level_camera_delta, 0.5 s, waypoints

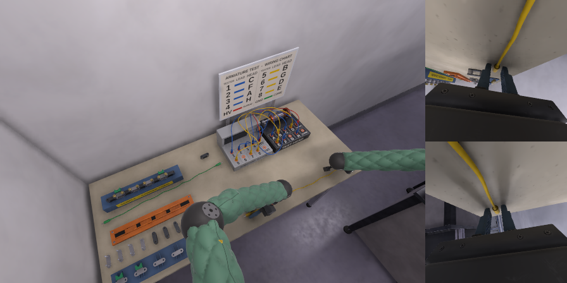R 709 1052 557, 65 70 30, -42 0 91, 22. L 143 1052 294, -64 71 -30, 42 0 -91, 22. Base. Camera 1867, -3 82 57, 100 4 0

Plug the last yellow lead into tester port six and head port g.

R500501501500500500478 L500501501501500500478 B500500500
